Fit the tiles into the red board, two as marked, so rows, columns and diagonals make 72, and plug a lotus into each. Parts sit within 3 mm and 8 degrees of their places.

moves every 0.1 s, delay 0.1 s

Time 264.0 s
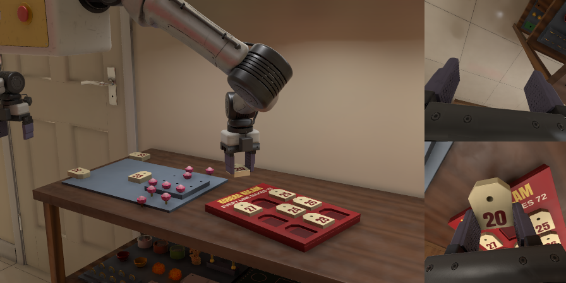C515 R520605561500600500590500543047e525523485 L334598638500600500594500467094e298557565

R527511459500482500500
R525517462500483500500
R519519470500487500500
R513517479500492499500
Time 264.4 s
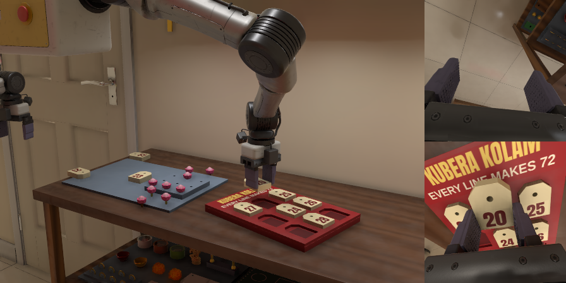C515 R531610545500600500577500563047e528513481 L334598638500600500594500467094e298557565

R507510490500496499500
hold
hold
hold
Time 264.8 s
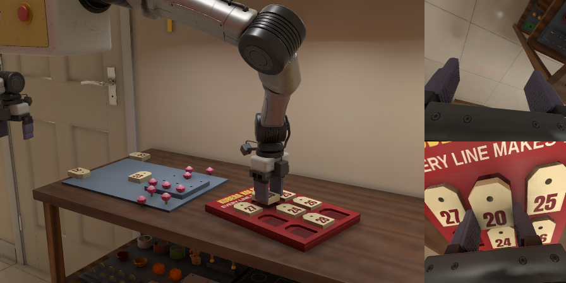C515 R535614540500600500572499569047e528512480 L334598638500600500594500467094e298557565

hold
hold
hold
R499500501
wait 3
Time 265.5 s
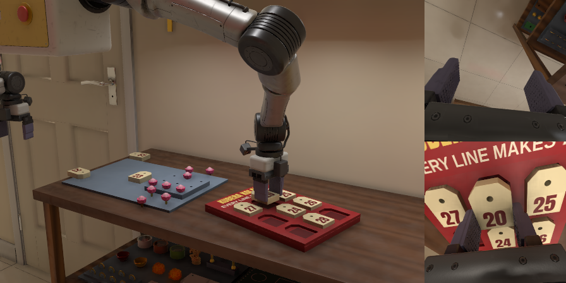C515 R534614540500600500572500569047e527512480 L334598638500600500594500467094e298557565

R501504500
R501508500
R501510500499499500500
R500509500499499500510
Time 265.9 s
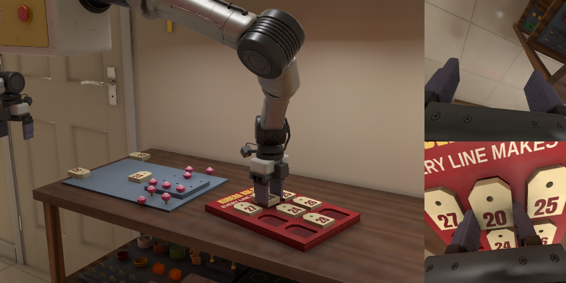C515 R535616540500600500572500569047e527514480 L334598638500600500594500467094e298557565

R500506500500500500508
R500503500
hold
hold
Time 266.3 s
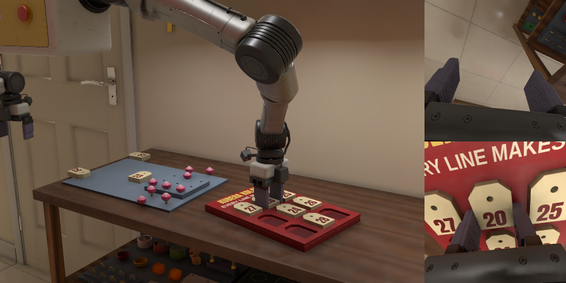C515 R535619540500600500572500570051e526517481 L334598638500600500594500467094e298557565

hold
hold
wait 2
R499486502
R496474506500499500505
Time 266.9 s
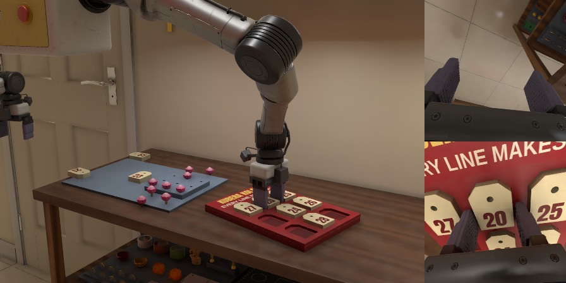C515 R535618540500600500572500570055e526517481 L334598638500600500594500467094e298557565

R487473517
R475480531500498500500
R467489540500497500500
R465497542500497501500
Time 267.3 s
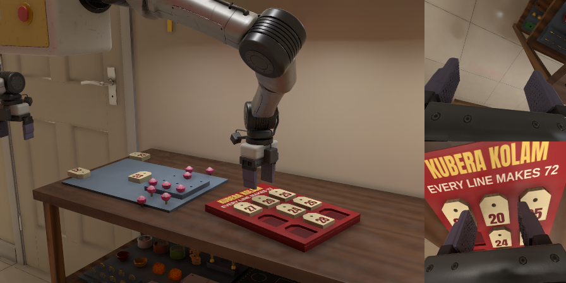C515 R525608552501600500570500572060e527517483 L334598638500600500594500467094e298557565

R466500542500497501500
R466500542500497500500
R465500542500497500500
R465500542500498500500
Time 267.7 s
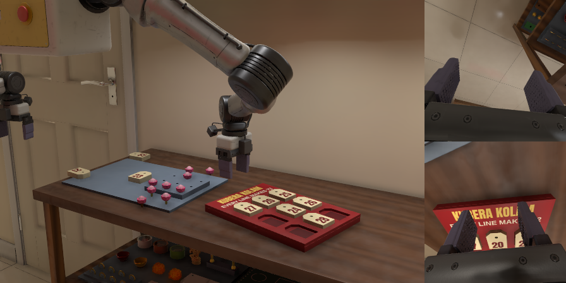C515 R511607568500600500567500575060e523531490 L334598638500600500594500467094e298557565

R466500542500498500500
R466501542500497500500
R466501542501497500500
R466500542501497500500
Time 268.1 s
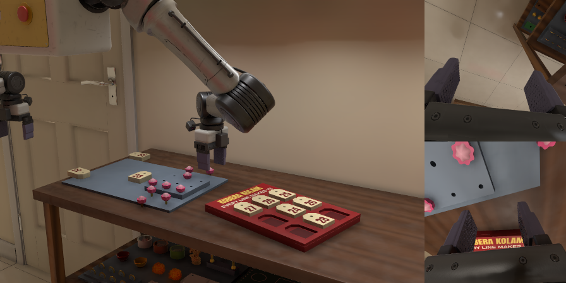C515 R496608586500600500564500577060e517547506 L334598638500600500594500467094e298557565

R466500541500497500500
R466500542500497500500
R466500542500497500500
R466500542500498501500
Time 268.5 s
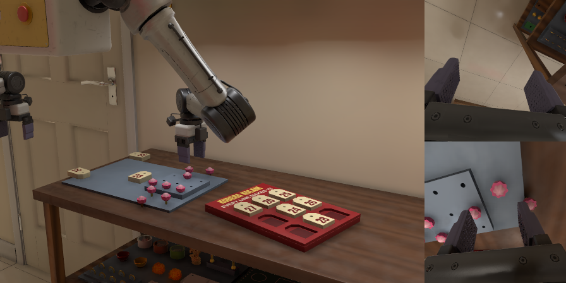C515 R479608607500600500560500580060e506559529 L334598638500600500594500467094e298557565

R466500542500498501500
R466499541500497500500
R466499541500497500500
R466500542501497500500
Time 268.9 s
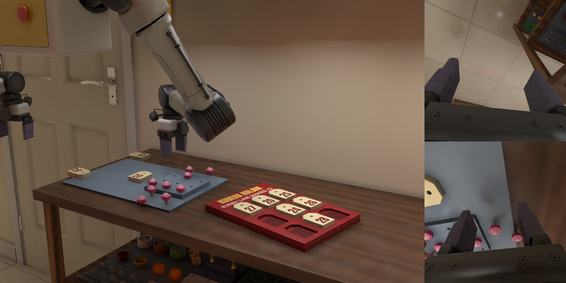C515 R465607622500600499557501582060e497562544 L334598638500600500594500467094e298557565

R466500542501497500500
R466500542500497500500
R466500542500497500500
R466500542
